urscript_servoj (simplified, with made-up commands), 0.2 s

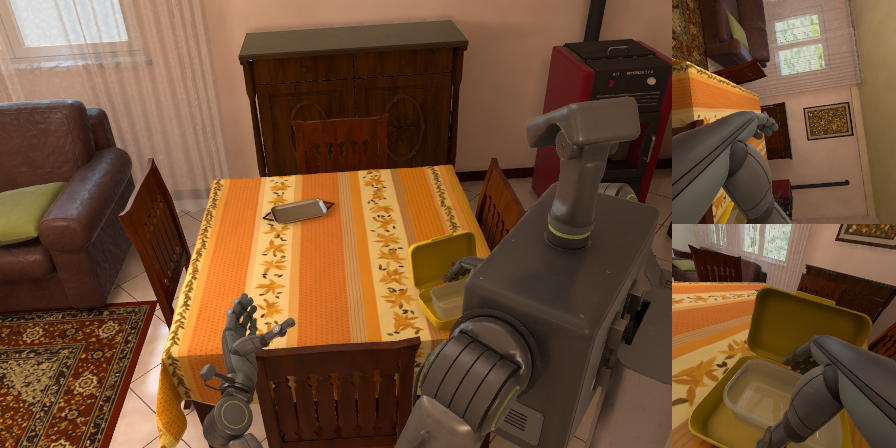R joints -20 37 116 18 -48 55, 445 -470 67, 27 27 -93, 84 -53 9, 113, tips 18 -10 148, 25 121 149, 4 121 149, -15 121 145, -33 121 123. L joints 9 28 114 105 -47 59, 559 184 429, -9 -92 39, -94 21 27, 114, tips 16 32 135, 25 -144 135, 5 -144 136, -15 -145 132, -33 -139 110. Torso joints 920. Camera -134 777 1214, 54 -64 -55, -79 -61 -5
right: servoj([-0.3499, 0.6428, 2.0323, 0.3088, -0.8381, 0.9555])
right: rq_move(3)
right: set_thumb([0.018, -0.010, 0.148])
right: set_index([0.025, 0.121, 0.149])
right: set_middle([0.004, 0.121, 0.149])
right: set_ring([-0.015, 0.121, 0.145])
right: set_little([-0.033, 0.121, 0.123])
left: servoj([0.1576, 0.4842, 1.9816, 1.8396, -0.8170, 1.0280])
left: rq_move(0)
left: set_thumb([0.016, 0.032, 0.135])
left: set_index([0.025, -0.144, 0.135])
left: set_middle([0.005, -0.144, 0.136])
left: set_ring([-0.015, -0.145, 0.132])
left: set_little([-0.033, -0.139, 0.110])
set_torso([0.920])

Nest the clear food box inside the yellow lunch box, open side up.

right: servoj([-0.3505, 0.6480, 2.0384, 0.3097, -0.8425, 0.9607])
right: rq_move(2)
right: set_index([0.025, 0.120, 0.149])
right: set_middle([0.004, 0.122, 0.149])
left: set_thumb([0.017, 0.033, 0.135])
left: set_middle([0.005, -0.144, 0.137])
left: set_little([-0.034, -0.141, 0.108])
